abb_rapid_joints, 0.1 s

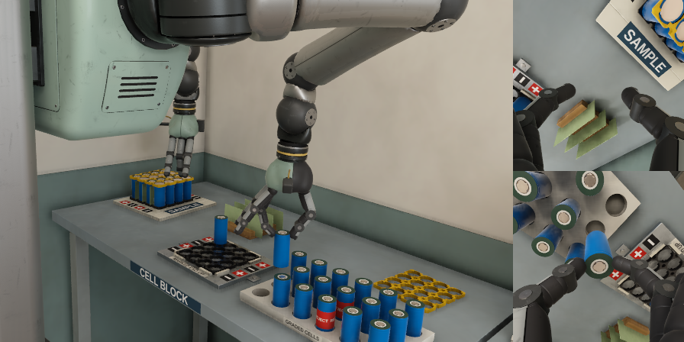R joints 98 26 -120 116 -61 -4 46, 422 -103 138, -2 3 -100, -65 76 4, 25, tips 0 -22 144, 23 88 140, 0 21 146, -23 89 140. L joints 101 48 -123 92 -65 6 -9, 548 346 157, 0 0 -100, 78 62 0, 47, tips 0 34 145, 23 -100 132, 0 -32 147, -23 -100 132. Torso joints 887. Base. Camera -371 -715 511, 73 64 -25, 67 -74 5
T_ROB_R: MoveAbsJ [97.5,26.0,-119.7,115.5,-61.2,-3.6,46.2], vmax, fine, tool0;
T_ROB_R: g_MoveTo 25.0;
T_ROB_R: Set_thumb [0.0,-21.5,144.3];
T_ROB_R: Set_index [23.0,88.0,140.2];
T_ROB_R: Set_middle [0.0,21.2,145.9];
T_ROB_R: Set_ring [-23.0,89.4,139.7];
T_ROB_L: MoveAbsJ [101.1,48.4,-123.2,91.8,-64.7,6.3,-8.7], vmax, fine, tool0;
T_ROB_L: g_MoveTo 47.4;
T_ROB_L: Set_thumb [0.0,33.5,144.9];
T_ROB_L: Set_index [23.0,-99.8,131.7];
T_ROB_L: Set_middle [0.0,-31.6,146.8];
T_ROB_L: Set_ring [-23.0,-99.7,131.7];
Set_torso [887.3];
Set_base [0.0,0.0,0.0];

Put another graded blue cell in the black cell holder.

T_ROB_R: MoveAbsJ [101.2,24.3,-116.6,116.3,-62.9,0.3,47.3], vmax, fine, tool0;
T_ROB_R: g_MoveTo 10.3;
T_ROB_R: Set_thumb [0.0,3.8,133.5];
T_ROB_R: Set_index [23.0,82.1,143.1];
T_ROB_R: Set_middle [0.0,-16.0,126.9];
T_ROB_R: Set_ring [-23.0,86.9,141.1];
T_ROB_L: MoveAbsJ [101.2,48.4,-123.2,91.7,-64.8,6.4,-8.8], vmax, fine, tool0;
T_ROB_L: g_MoveTo 47.3;
T_ROB_L: Set_thumb [0.0,33.3,144.9];
T_ROB_L: Set_index [23.0,-102.9,128.7];
T_ROB_L: Set_middle [0.0,-31.1,147.0];
T_ROB_L: Set_ring [-23.0,-102.8,128.7];
Set_torso [885.3];
Set_base [0.1,0.0,0.0];
